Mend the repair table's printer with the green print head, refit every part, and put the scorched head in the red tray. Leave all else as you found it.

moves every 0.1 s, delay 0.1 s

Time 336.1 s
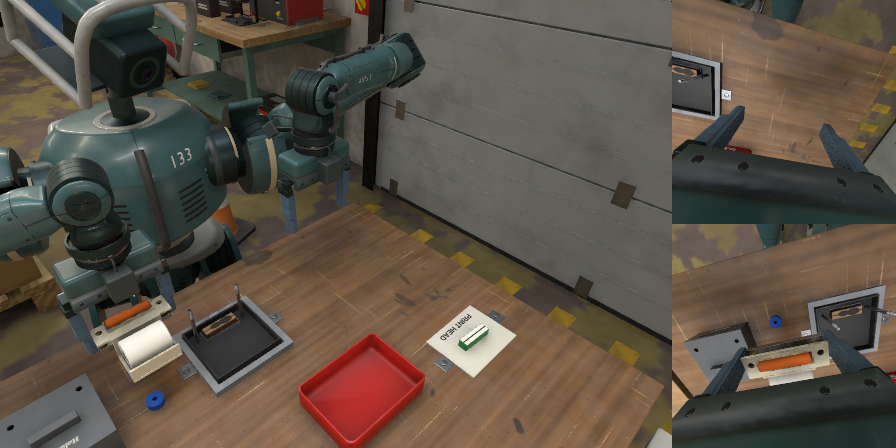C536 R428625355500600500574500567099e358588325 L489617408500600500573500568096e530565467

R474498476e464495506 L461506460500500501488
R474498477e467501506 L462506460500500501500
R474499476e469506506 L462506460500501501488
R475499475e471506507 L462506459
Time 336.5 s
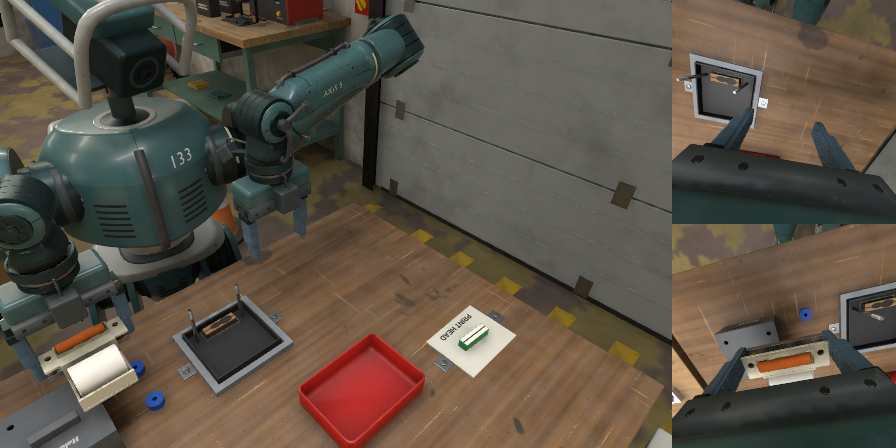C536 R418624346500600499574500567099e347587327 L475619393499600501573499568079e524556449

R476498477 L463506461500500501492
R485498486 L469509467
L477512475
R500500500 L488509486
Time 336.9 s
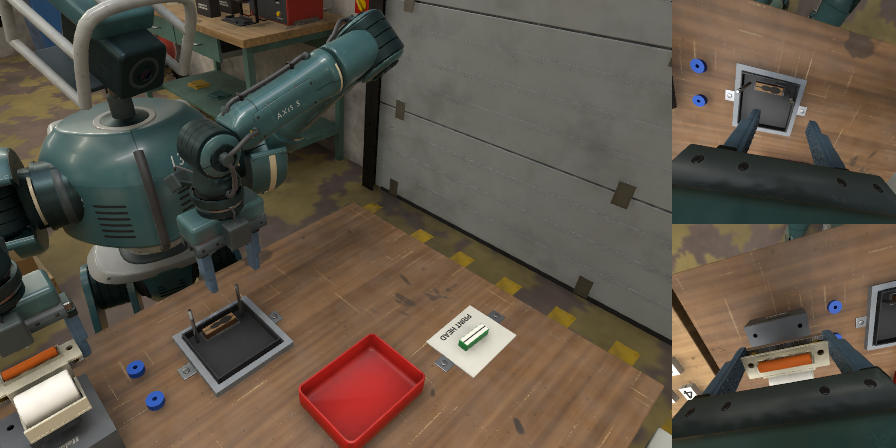C536 R409624337500600500574500567099e336590330 L459623376499600503574499568063e510551425

hold
hold
L500500500
L499502500
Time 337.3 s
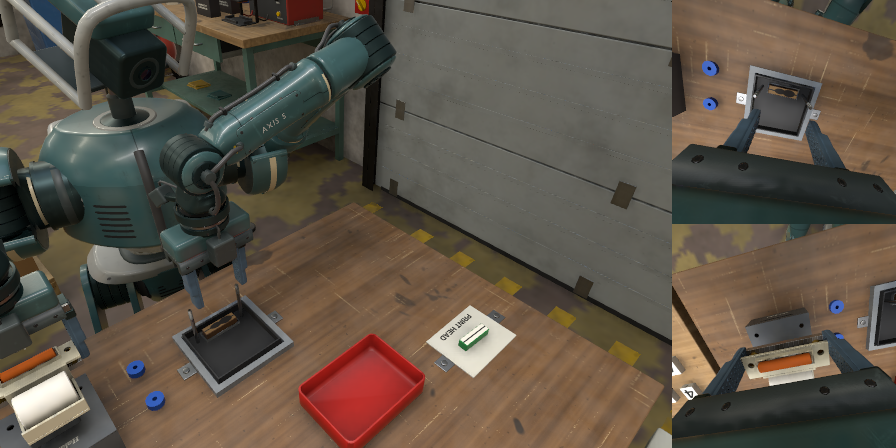C536 R409624337500600499574500567099e336590330 L457625374498600502574500568063e510552423

L497510499
L496520498
L497528499e497505489
L499532500e498506489
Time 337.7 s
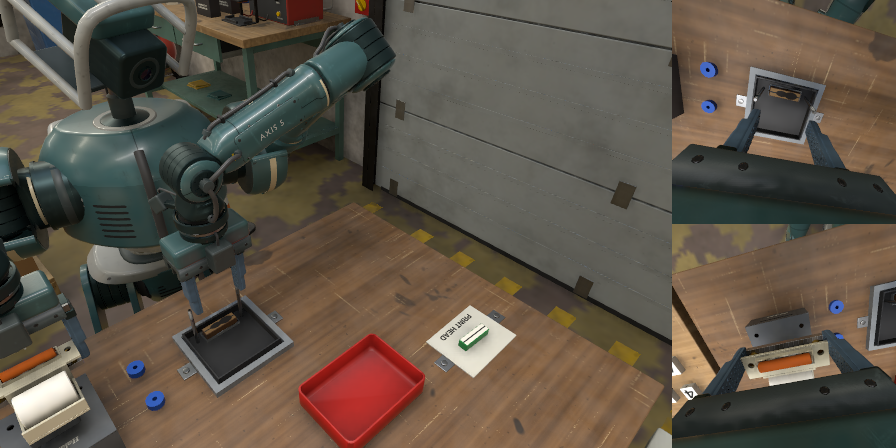C536 R409624337500600499574500567099e336590330 L455630373498600502574500568063e509553420

L500532501e499507489
L500529500
L499522500499500500500
L500516500
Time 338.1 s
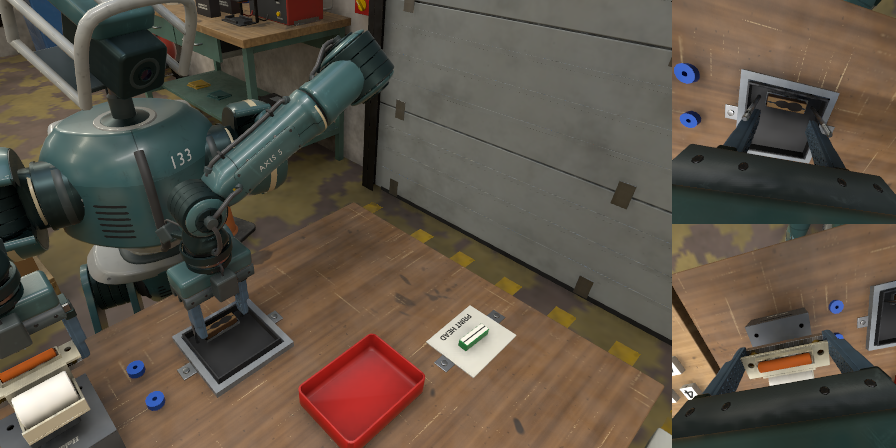C536 R409624337500600499574500567099e336590330 L455642373498600502574500568063e508556416

L500508501
hold
L500500500
hold
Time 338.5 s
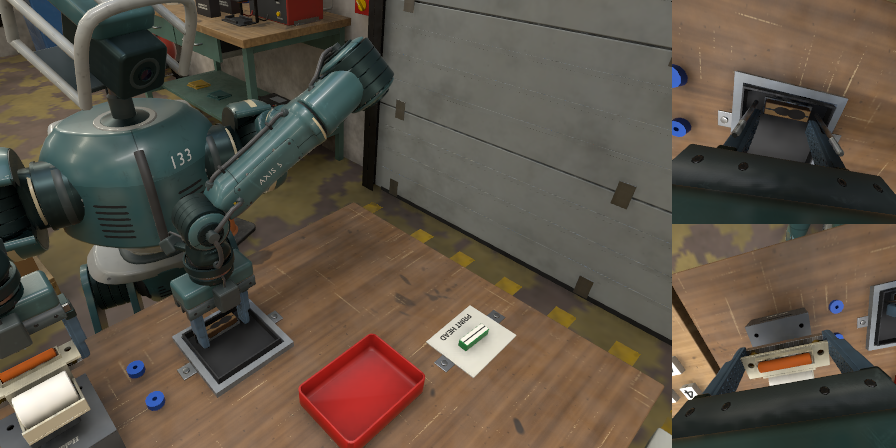C536 R409624337500600499574500567099e336590330 L455646374498600501573500568063e508557414

hold
hold
hold
L499500501500500500483
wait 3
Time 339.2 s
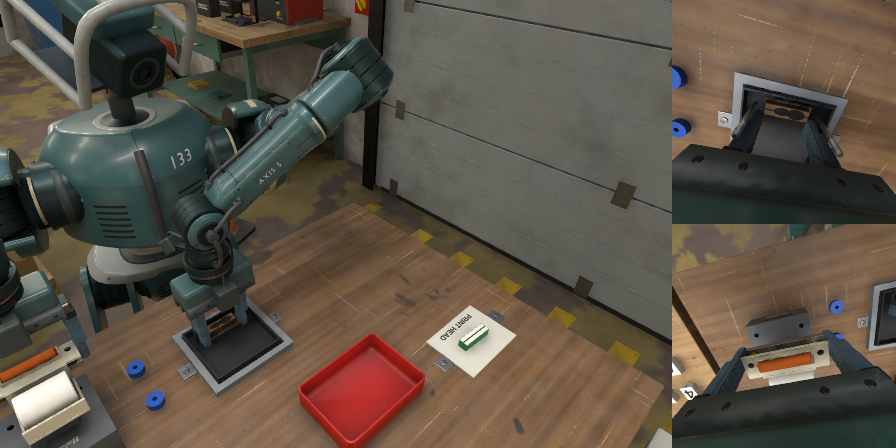C536 R409624337500600499574500567099e336590330 L455646374498600501573500568055e508557414

hold
hold
L501491499
L504482497
L512471490
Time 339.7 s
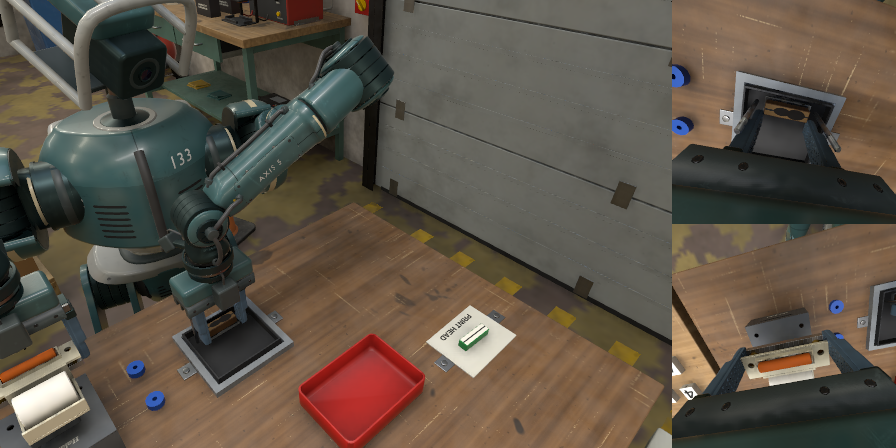C536 R409624337500600499574500567099e336590330 L455644373498600501574500568055e508557415

L523467483e510497515
L536474479e514502514
L545487480501500500500e517509512
L550497481e518513509
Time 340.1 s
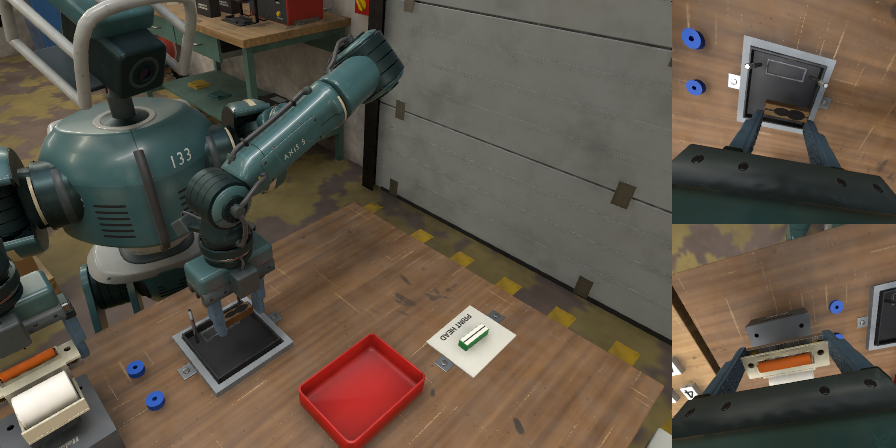C536 R409624337500600499574500567099e336590330 L469633365498600502574501568055e515557422

L551500481e516513507
L551500481e514513505
L551500481e512513503
L551500481e509513500
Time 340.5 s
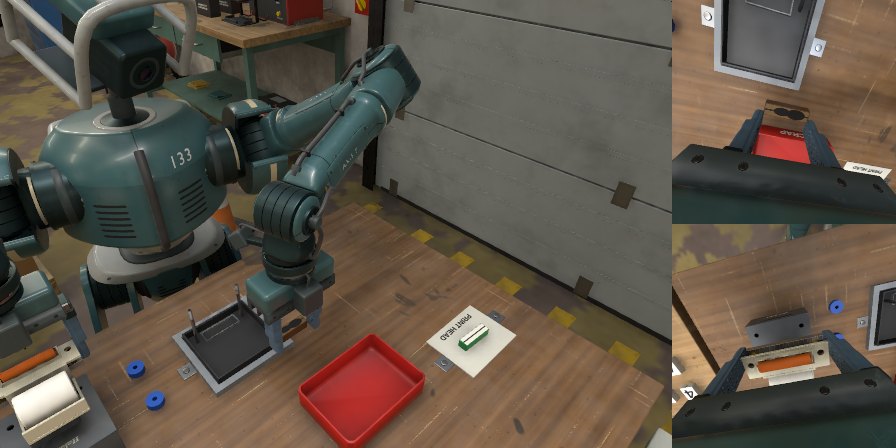C536 R409624337500600499574500567099e336590330 L491632357498600502574500568055e521563424

L549500481e507512497
L543504484e505512495
L534507487500500500500
L519506493
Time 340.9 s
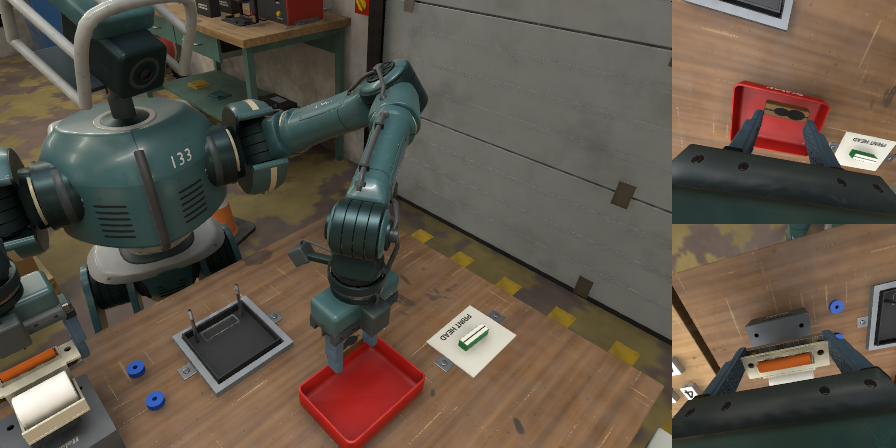C536 R409624337500600499574500567099e336590330 L508634351498600502574500568055e523567423

hold
R500499500 L500499500
hold
L499502500
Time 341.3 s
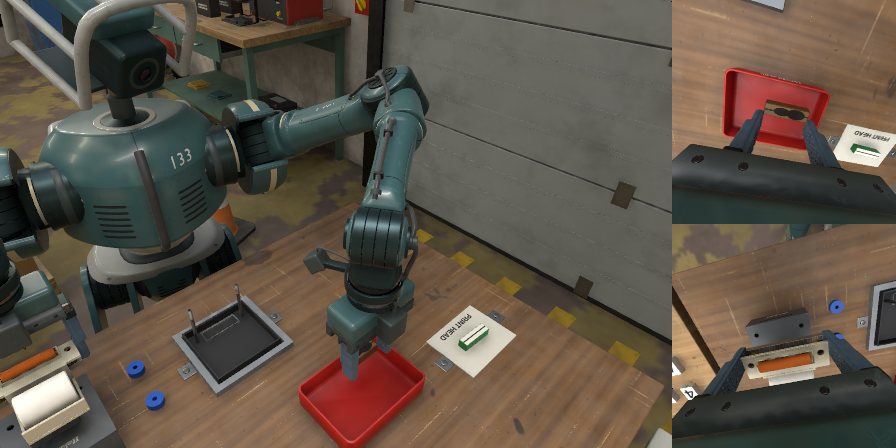C536 R409624337500600499574500567099e336590330 L511635350498600502574500568055e524569422

L498511499
L497522498500501500500
L498527498
L499525499
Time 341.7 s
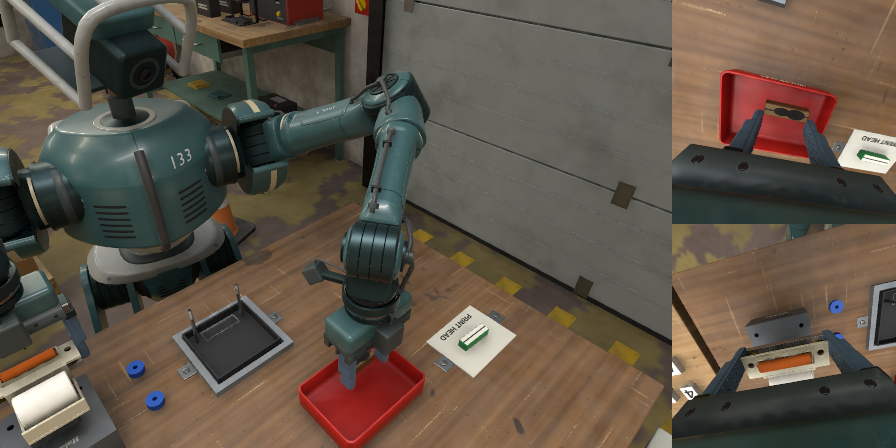C536 R409624337500600499574500567099e336590330 L510642349498600502574500567055e524572420

L500515500
hold
hold
hold
L500501500
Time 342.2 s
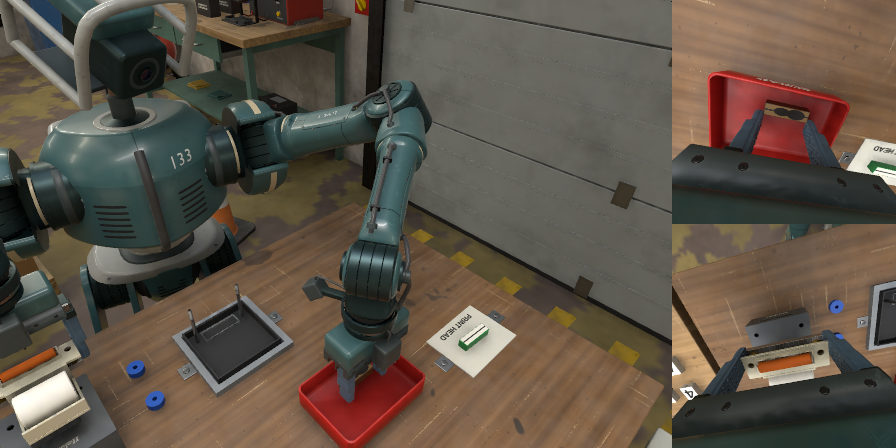C536 R409624337500600499574500567099e336590330 L510646349498600502574500567055e525574420

L500503500
L500504500
L500505500e504507501
L500500500e500500500
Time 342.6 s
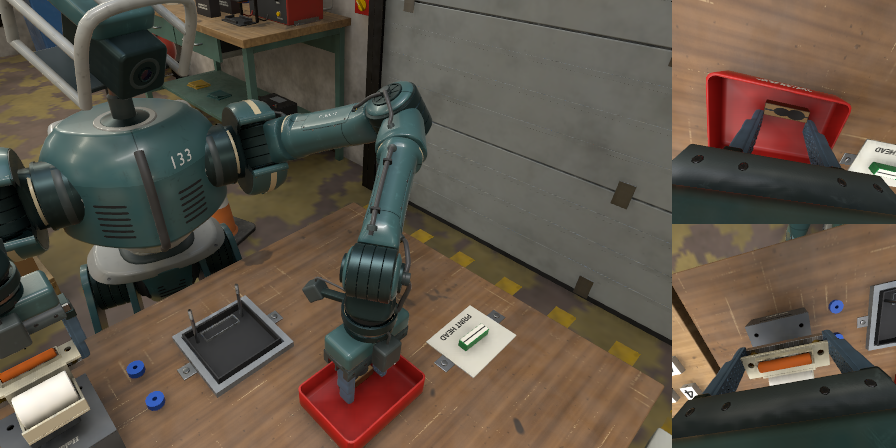C536 R409624337500600499574500567099e336590330 L510647349498600502574500567055e526575420

hold
hold
hold
hold
hold
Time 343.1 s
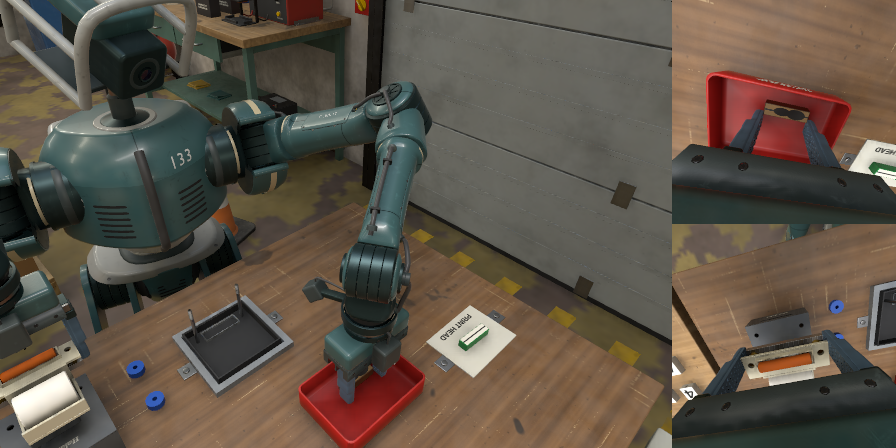C536 R409624337500600499574500567099e336590330 L510647349498600502574500567055e525574419

L500500500500500500515
hold
hold
hold
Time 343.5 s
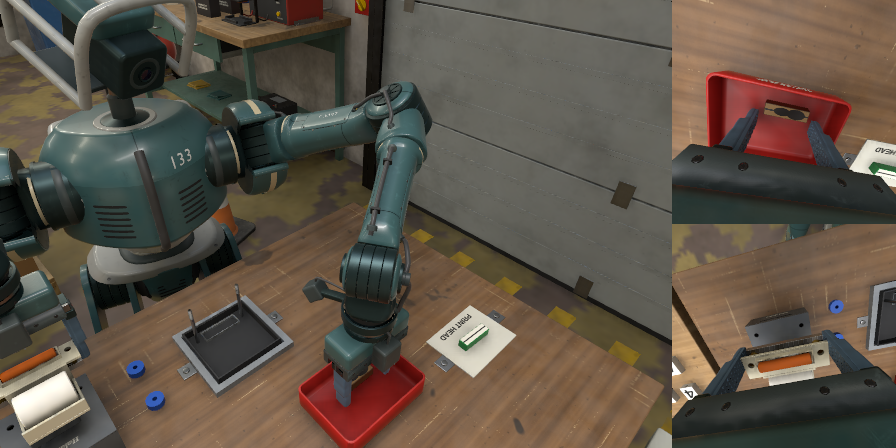C536 R409624337500600499574500567099e336590330 L510647349498600502574500567070e525574419

hold
hold
L501483501
L504468502
L516469507
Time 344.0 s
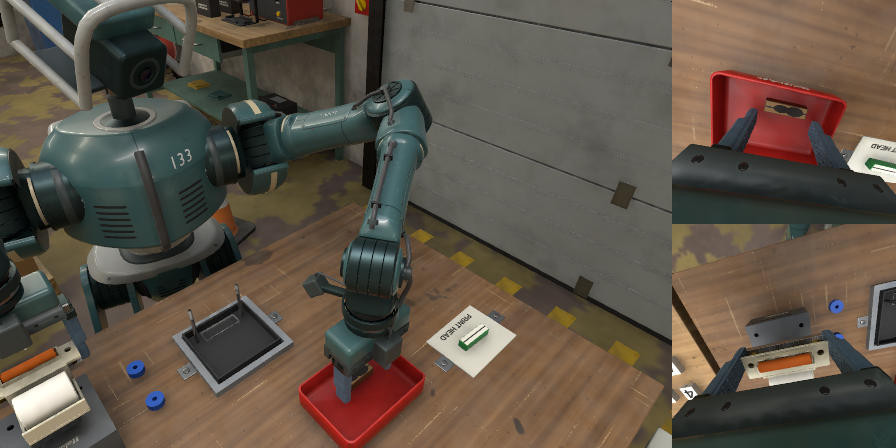C536 R409624337500600499574500567099e336590330 L511640349498600502574500567070e525572421

L530482513500501500500
L541493517e511501520
L544498518500501500500e511504519
L544500518500501500500e514513520
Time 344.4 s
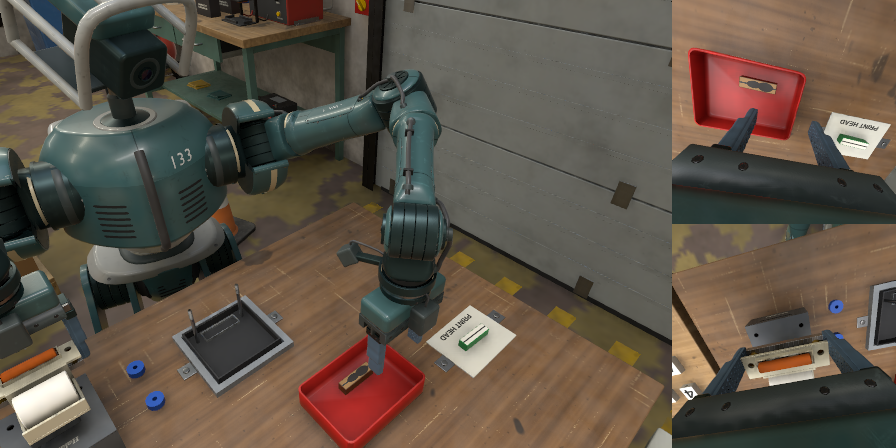C536 R409624337500600499574500567099e336590330 L526635356498600502575501566070e529573429

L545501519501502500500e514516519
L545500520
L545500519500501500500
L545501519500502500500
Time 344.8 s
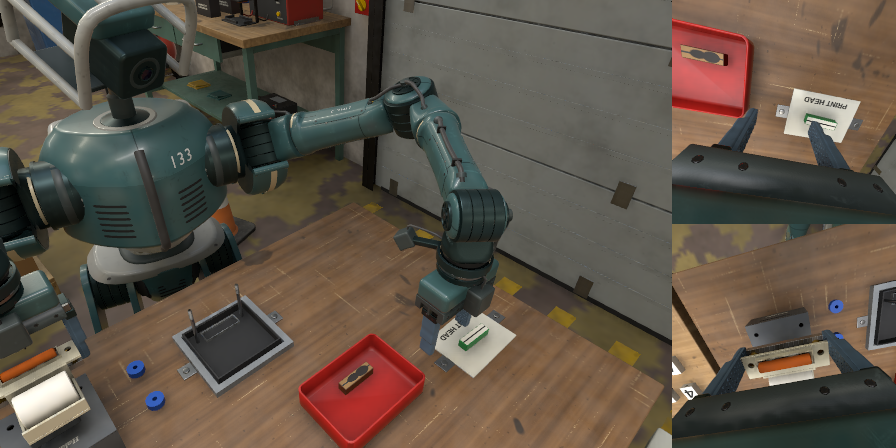C536 R409624337500600499574500567099e336590330 L545636364497600502576501565070e534578436

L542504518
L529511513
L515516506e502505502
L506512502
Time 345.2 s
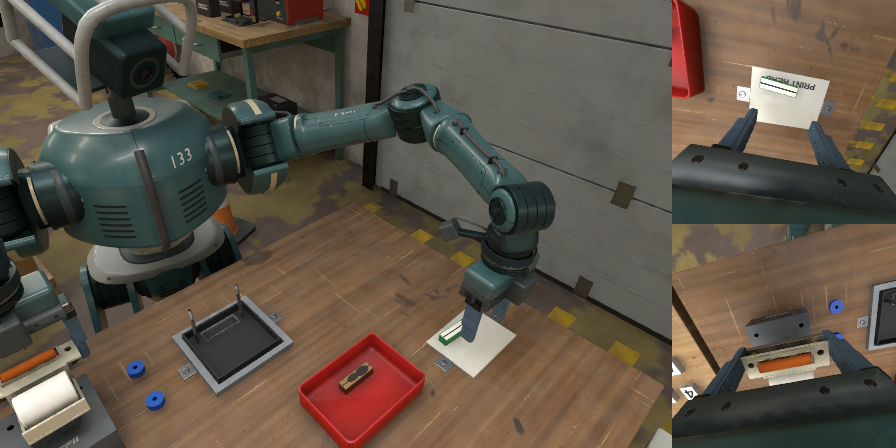C536 R409624337500600499574500567099e336590330 L558640369497600502577501563070e536582439

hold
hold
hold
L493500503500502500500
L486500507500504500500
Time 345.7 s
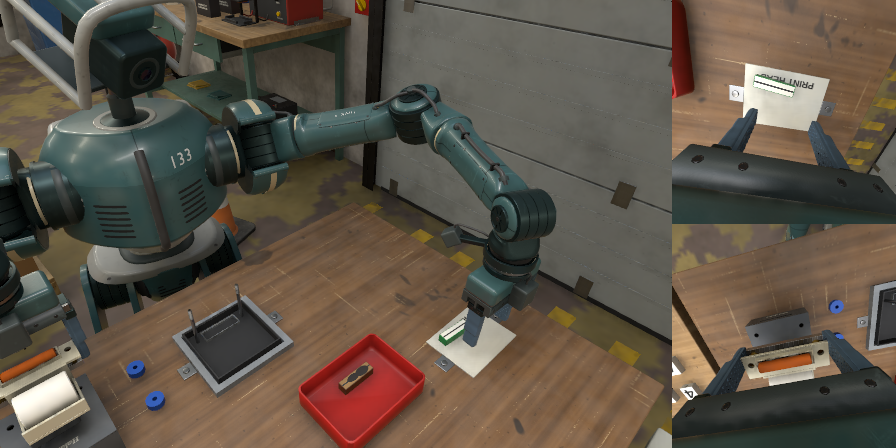C536 R409624337500600499574500567099e336590330 L558641369498600502577500563070e536582439

L485501508500504500500
L489502506
L494502503500501500500
L498501501
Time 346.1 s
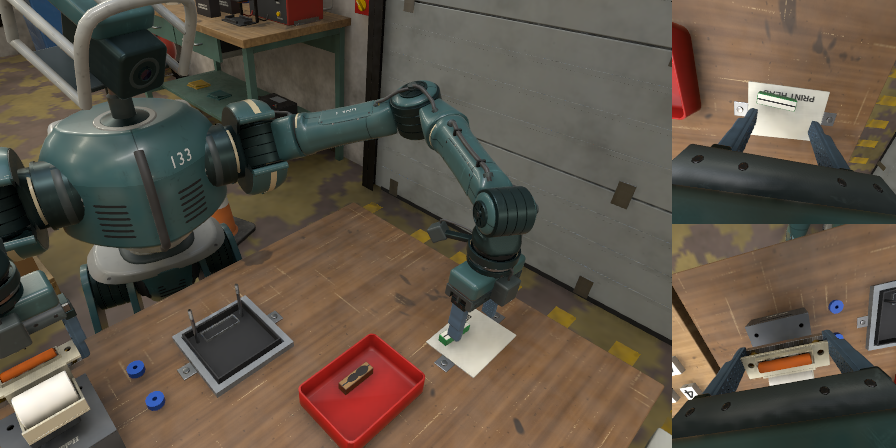C536 R409624337500600499574500567099e336590330 L553641372498600502580500560070e537582444

hold
hold
L500501500
L499503499
L498505498
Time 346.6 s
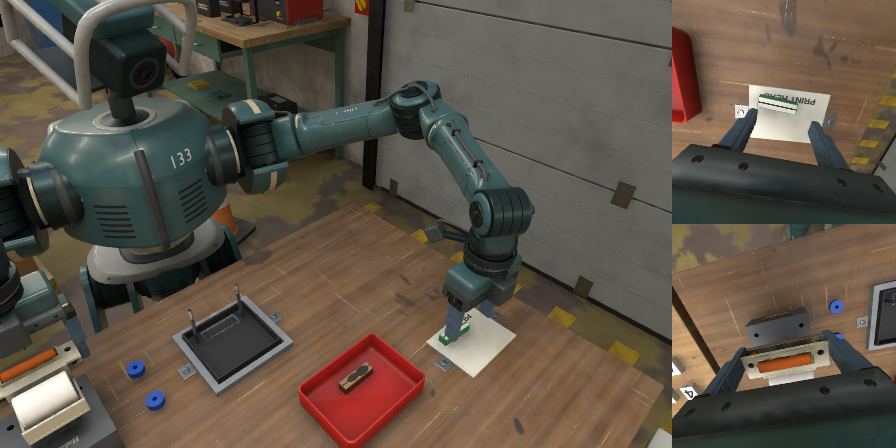C536 R409624337500600499574500567099e336590330 L553642372498600502580500559070e537582444

L498505498
L498505498
L498506498500500499500
L498506498500500499496
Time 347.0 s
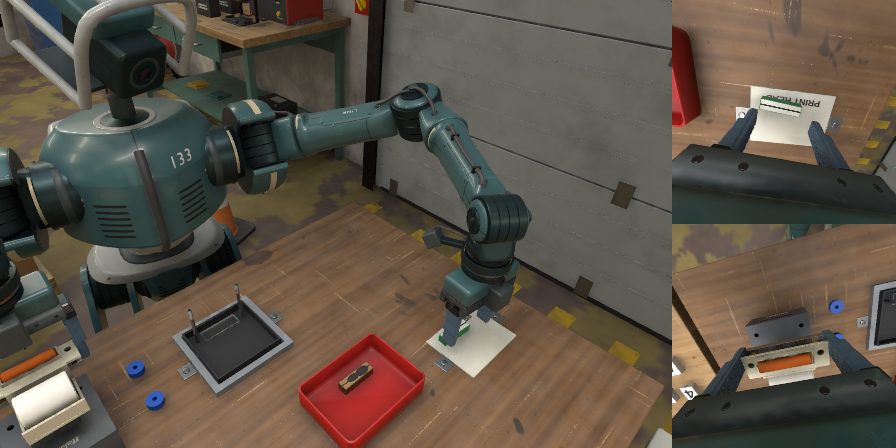C536 R409624337500600499574500567099e336590330 L552644371498600502580500559070e537583443

L499505499
L500505500
L500506500
L500505500
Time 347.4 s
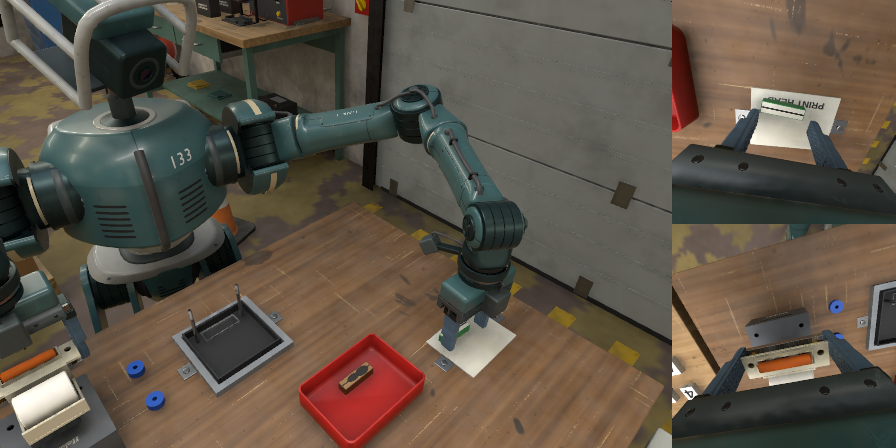C536 R409624337500600499574500567099e336590330 L551647371499600502580500559066e537584443

L500503500
hold
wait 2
L500498500
L500495500
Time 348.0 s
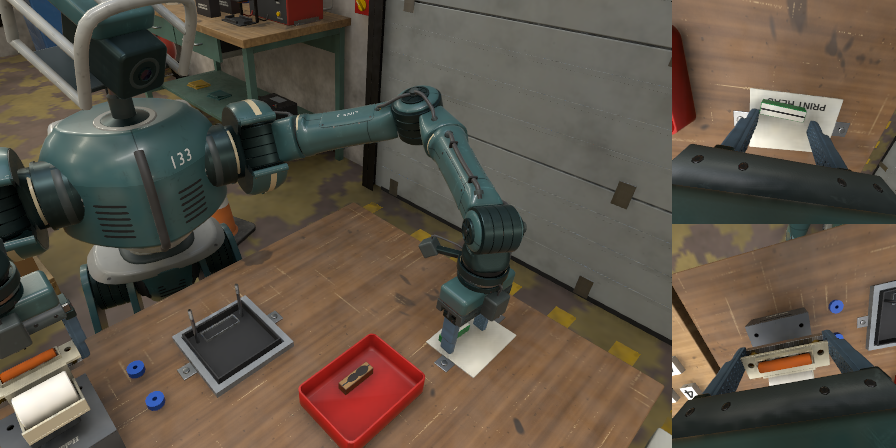C536 R409624337500600499574500567099e336590330 L551648371499600502580500559066e538584443

L500493500
L500495500
L500500500
L500504500
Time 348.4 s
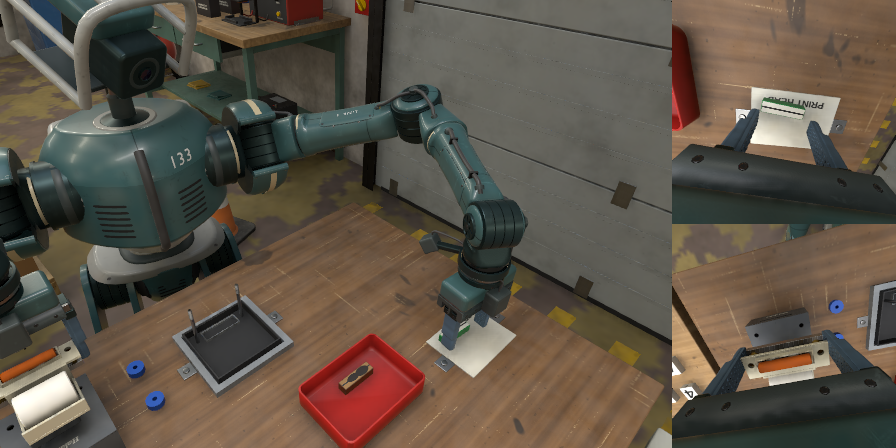C536 R409624337500600499574500567099e336590330 L551645371499600502580500559066e537583443

L500506500
L500505500
hold
hold
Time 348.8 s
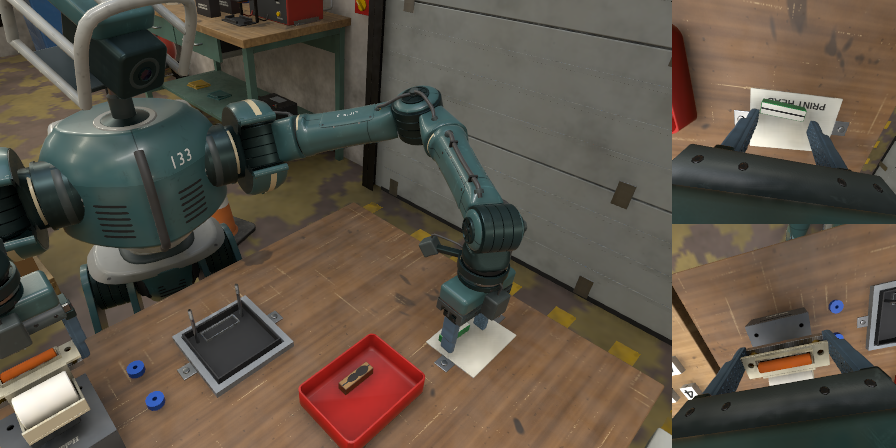C536 R409624337500600499574500567099e336590330 L551647371499600502580500559066e538584443

hold
L500498500
L500496500500500501500
L500494500
L500496500
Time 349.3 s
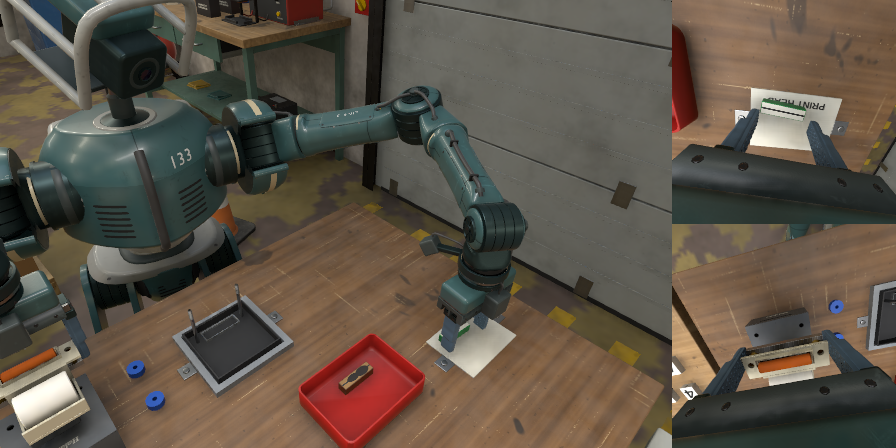C536 R409624337500600499574500567099e336590330 L551646371498600502580500559066e538584443

L500500500
L500504500
L500506500
L500505500
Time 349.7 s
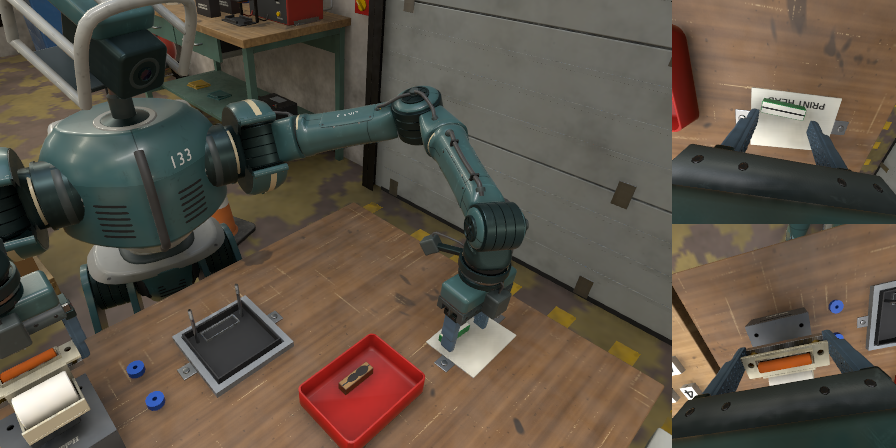C536 R409624337500600499574500567099e336590330 L551647371498600502580500559066e538584443

hold
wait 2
L500498500
L500495500499499500500
L500494500
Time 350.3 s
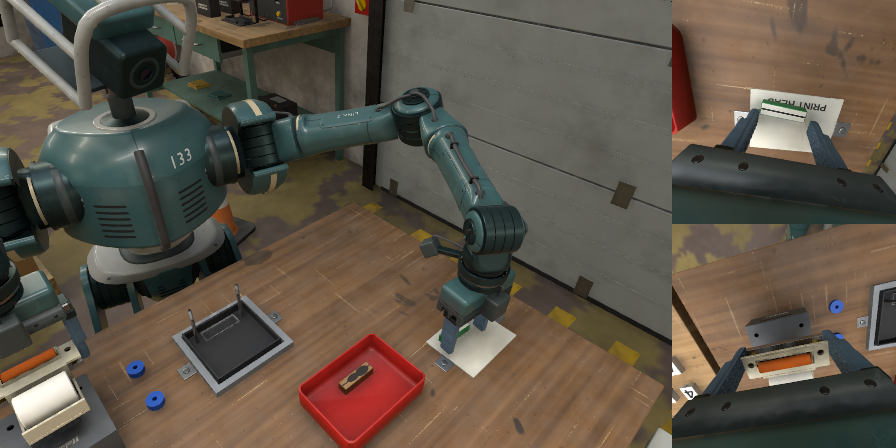C536 R409624337500600499574500567099e336590330 L551647371498600502580500560066e538584443

L500495501
L500499500
L500503500
L500506500
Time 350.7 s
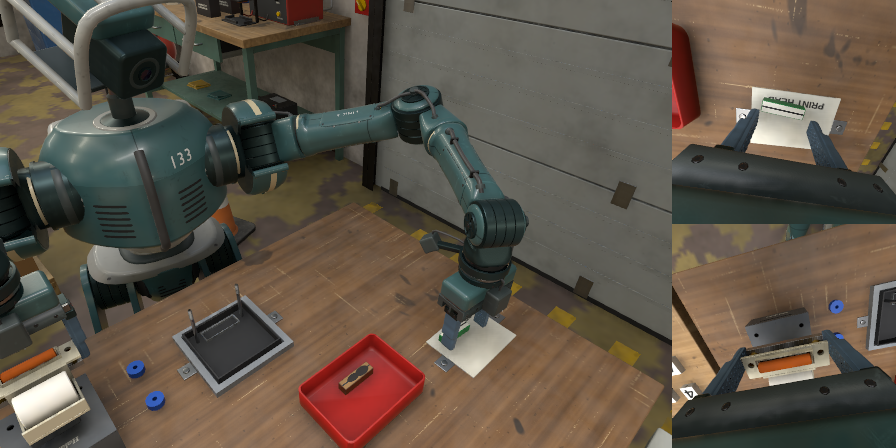C536 R409624337500600499574500567099e336590330 L551646371498600501580501560066e538584443

L500505500500500499500
hold
hold
hold
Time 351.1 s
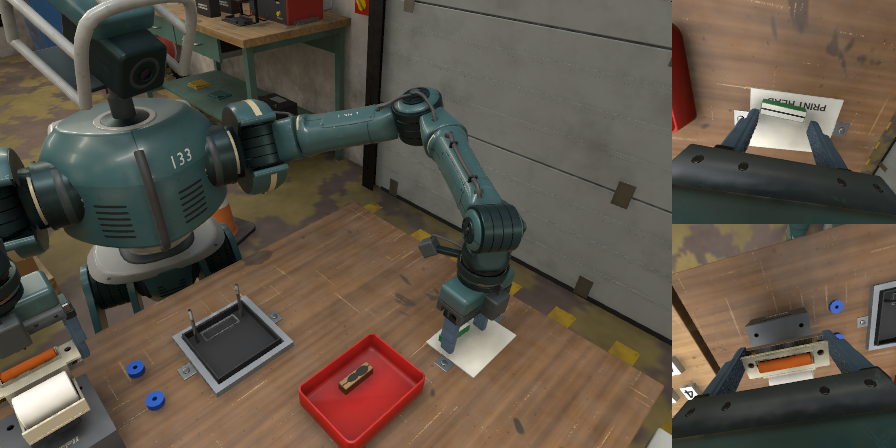C536 R409624337500600499574500567099e336590330 L551647371499600501580500560066e538585443

L498500499
L496500498500500500480
hold
hold
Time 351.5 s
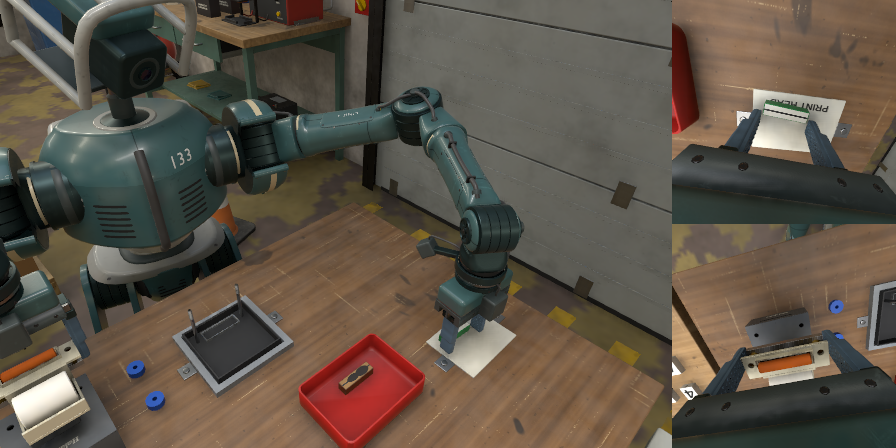C536 R409624337500600499574500567099e336590330 L550647370499600501580500560056e538585443

hold
hold
hold
L499484500
L494469500
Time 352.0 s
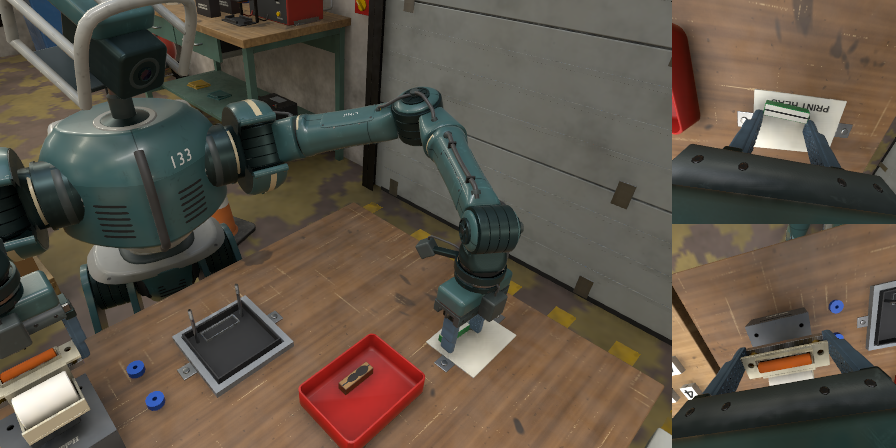C536 R409624337500600499574500567099e336590330 L550647371499600502580500560055e538585443

L479469499500499500500e495484501
L463482498
L452492497501499500500
L448497497500498501500
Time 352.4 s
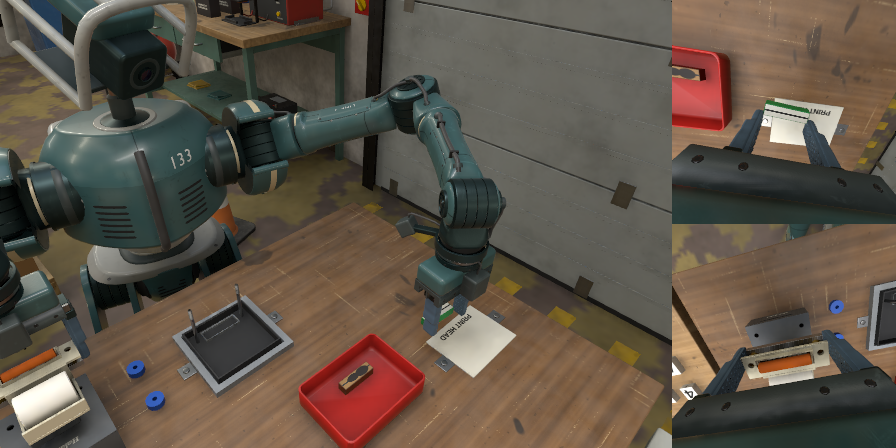C536 R409624337500600500574500567099e336590330 L539636370499600502579500561055e536579444

L447500497500498501500
L447500497500498500500e494489491
L447500497500498500500e492487487
L447500498e491488485
